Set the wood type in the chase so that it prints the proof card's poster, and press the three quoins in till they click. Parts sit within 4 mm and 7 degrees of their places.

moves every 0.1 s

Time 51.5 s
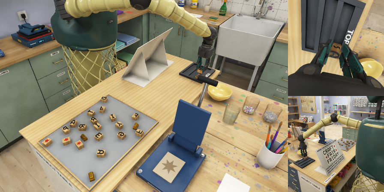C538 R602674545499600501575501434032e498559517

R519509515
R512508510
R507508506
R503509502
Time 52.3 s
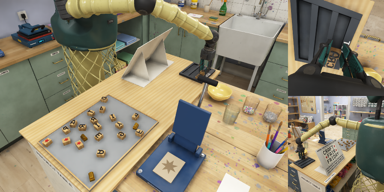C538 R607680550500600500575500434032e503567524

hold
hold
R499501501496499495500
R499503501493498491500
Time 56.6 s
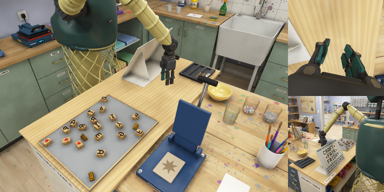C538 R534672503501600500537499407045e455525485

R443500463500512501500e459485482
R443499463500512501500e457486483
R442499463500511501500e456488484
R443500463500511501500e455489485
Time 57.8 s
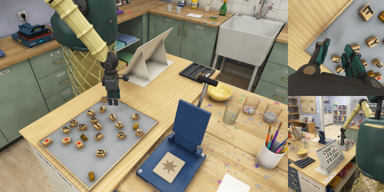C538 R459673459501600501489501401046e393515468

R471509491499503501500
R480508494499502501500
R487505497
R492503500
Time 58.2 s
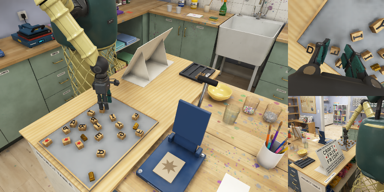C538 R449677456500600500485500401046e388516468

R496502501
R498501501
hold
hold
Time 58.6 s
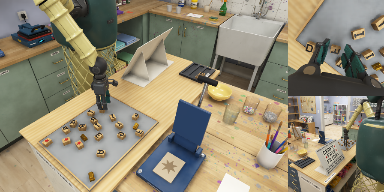C538 R448678456500600500485500401046e388516468

R500505500500501500500
R499511499
R499513499
R500513500
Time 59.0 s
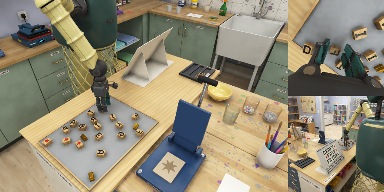C538 R447682456500600500484500401046e390518466

R500510501e511504498
R500505501500501500478e508502499
hold
R500500500500500500500
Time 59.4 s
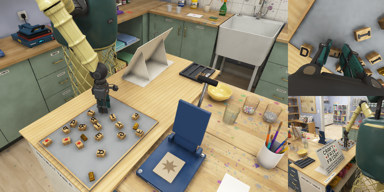C538 R447685456500600500484500401033e393520465

hold
R501498500
R501489501
R500479501
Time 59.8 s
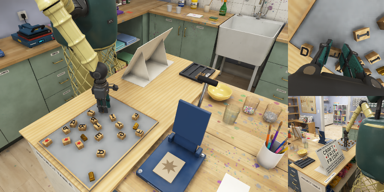C538 R447683456500600500484500401032e392519466

R500475502
R503476503500499500500
R510480506500498500500
R519486510500496500500
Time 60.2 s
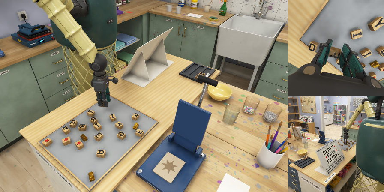C538 R449673457501600500485500401032e385513469

R531492518500494501500e526496504
R542497524500492501500e539498504
R550500529500491500500e546501505
R554500532500490499500e547503506
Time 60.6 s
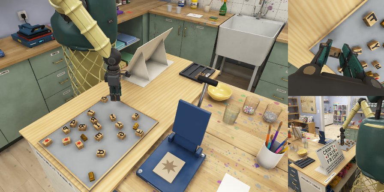C538 R467671467499600500497499400032e401512471

R555499533500489499500e547505507
R556499534501489499500e546507508
R556500533501490499500
R556500533500490499500
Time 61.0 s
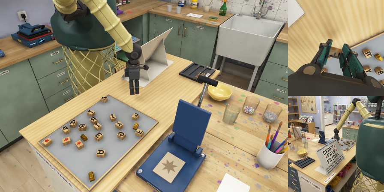C538 R491671481499600500513500401032e423514475

R556500533500490499500
R556500533501489499500e542512512
R557499533501489499500
R557499533500489499500
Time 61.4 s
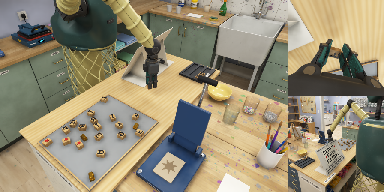C538 R516671495499600500529500404032e442520480

R556500533500490499500
R556500533500490499500e539517517
R556500533500489499500e539517520
R556500533500489499500e538519520
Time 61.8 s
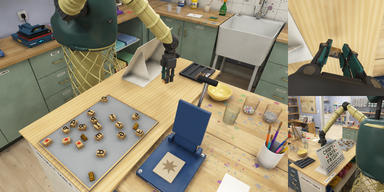C538 R541671510499600500544500410032e460527488

R556499533500489499500e537521520
R556500532500490499500e536522522
R556500532500490499500e536524524
R556500533500489499500e535526525
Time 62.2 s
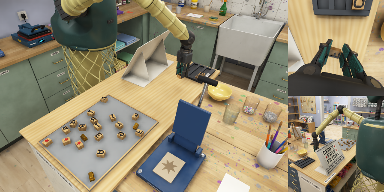C538 R566671524499600500558501418032e476538497

R556500533500489499500e535527528
R556500533500490499500
R554501534499491499500
R552503534499492499500
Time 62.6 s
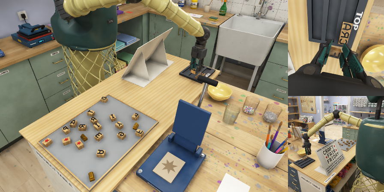C538 R588671537499600501569501427032e492551511

R545507532500494499500
R536511527500495499500e523527533
R526511520499497498500
R518509515499498498500
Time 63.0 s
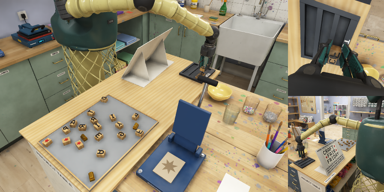C538 R607675551499600500575501434032e503564525

R512507510
R507508506
R504509502
R501510501500500500500
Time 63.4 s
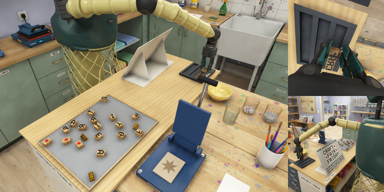C538 R611679555500600500576500435032e505569529

R500507501
R500504500
hold
hold
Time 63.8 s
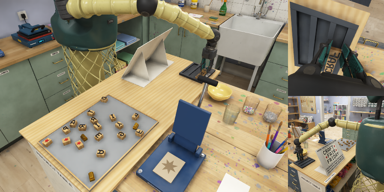C538 R611681555500600500576500435032e506571529

hold
R499501500496499496500
R498503500493499492500
R498503501494500492500
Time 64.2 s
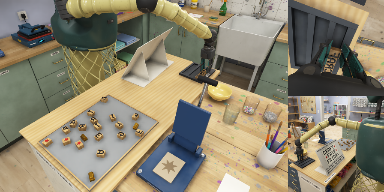C538 R610682555507600494576490436032e505566529

R498503501496500495500
R498503501
R498502502500500501500
R499503501504500504500
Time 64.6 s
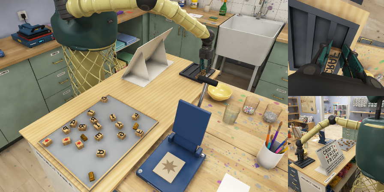C538 R610683555510599491576487436032e505564530

R501504499506500507500
R500505498506500507500
R500504497505500505500
R498501496
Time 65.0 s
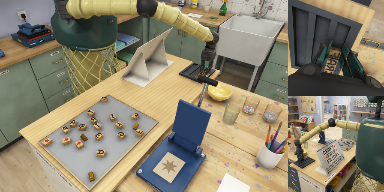C538 R610685554500600500576500435032e506572528

R497500496
R497502497
R499503499
hold
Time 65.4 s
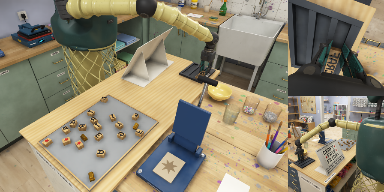C538 R609685553501600500576500436032e505572527

hold
R499503499500500501515
R499502499500500501505
hold
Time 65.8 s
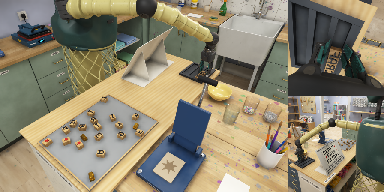C538 R609685553500600500576500436045e505572527

R500498500
R500490501
R500481500e498484501
R499476500
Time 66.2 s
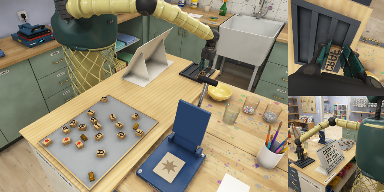C538 R609680553500600500576500435038e505569527

R497476499500502500508
R489481494500506500500
R480486489500510500500
R468492484500515500500
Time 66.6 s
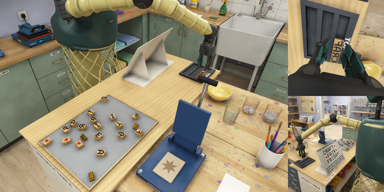C538 R603672550500600500568500427046e501559523

R457497478500520500500
R448499472500525500500e474462473
R443500469501527501500e471460476
R442499469501528501500
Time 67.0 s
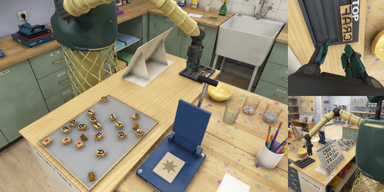C538 R579672538501600500537500407046e489542512

R441500468500528501500
R441499468500528501500
R441500468500528501500e472467488
R442500468500528501500e473467493
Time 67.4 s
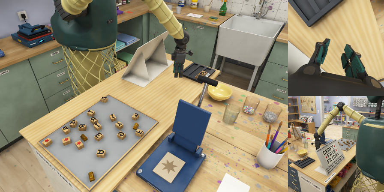C538 R554672524501600500495500400045e476527505

R442499469500528501500e473470494
R442499469500528501500e474472495
R442500468500528501500e475474496
R442500468500527501500e476477497
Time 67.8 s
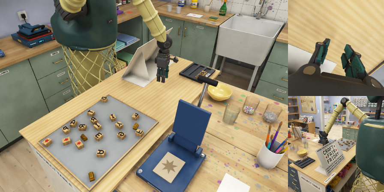C538 R528672510501600500454501411046e464514502

R442500468500527501500e476478498
R442499468500528501500
R442499469499528501500
R442500469499528501500
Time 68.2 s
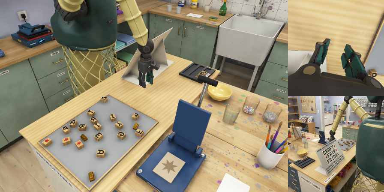C538 R502672497501600500421501439046e453505501

R442500469500527501500
R442500469500527501500
R442500468500528501500e470492486
R442499469499528501500e468493485
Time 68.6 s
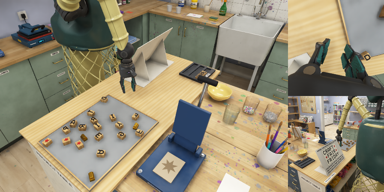C538 R479672485501600501404501472046e440501495

R442500469499527501500e465495483
R443500469500527501500
R443500468500527501500
R446501466499525501500
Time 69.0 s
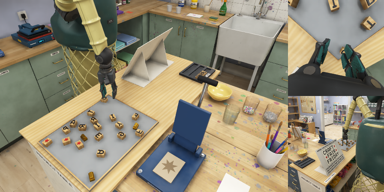C538 R450672469501600501402501518046e422499488

R451502466499521501500e460504483
R460505468499516501500
R468509472500512501500
R478510477500508501500
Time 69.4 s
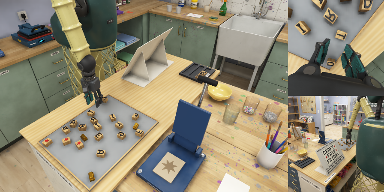C538 R434675456501600501409500540046e405502480

R486508483499505501500
R492505489
R496503494
R498502497
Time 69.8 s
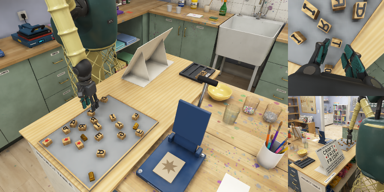C538 R430677452500600500410500543046e402505477

hold
R500500500
R500500500
hold
hold
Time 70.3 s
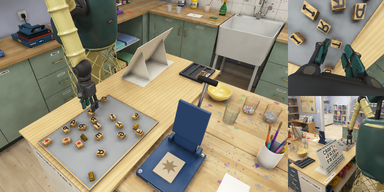C538 R430678451500600500410500543046e402505476

R501505501
R502510501
R502512500
R502512500
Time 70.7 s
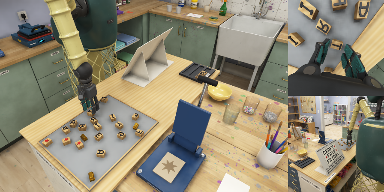C538 R431681451500600500410500543046e405508475

R500509500
R500505500500500500478
R500502501
hold
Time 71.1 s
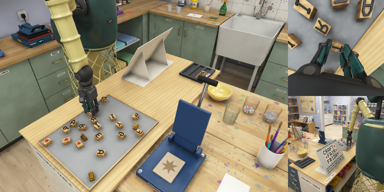C538 R431684451500600500410500543036e407511473

R500500501
R500498501
R500489501
R500479501
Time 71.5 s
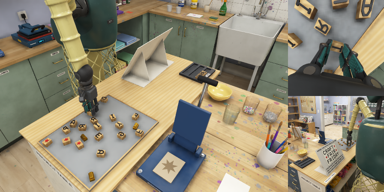C538 R431683451500600500410500543032e406509474

R501475502500499500500
R504475503500498500500
R512480506500494500500
R521486511500490500500
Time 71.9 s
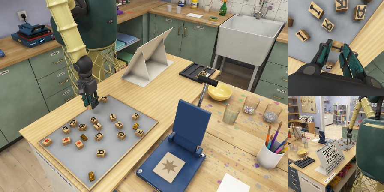C538 R433672453500600500408500539032e400502479

R535493519500484500500e522495509
R547498526500478500500e533499508
R556500531500473500500e538502508
R561499534500471500500e537504508
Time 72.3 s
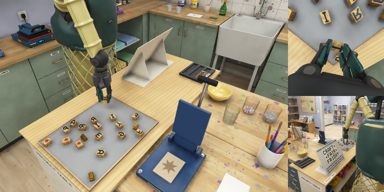C538 R449671461499600500401500513032e414501483

R562499536501470499500e535506508
R563500536501470499500e533508507
R563500536500471499500
R563500536500470499500
